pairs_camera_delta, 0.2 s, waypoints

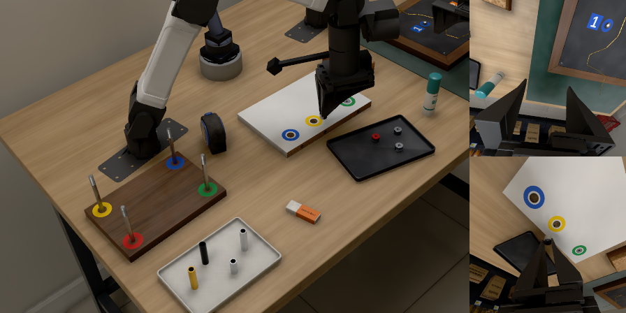R 177 -94 1175, 14 72 69, -16 -67 73, 14. L 455 -289 1256, 11 73 68, 74 -51 43, 75. Camera 826, -7 -71 -70

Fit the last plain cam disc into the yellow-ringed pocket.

R: position x=-15 y=+0 z=+19 rotation rx=-0.1 ry=-0.1 rz=-3.7 grip=-10 | L: position x=+0 y=+0 z=+0
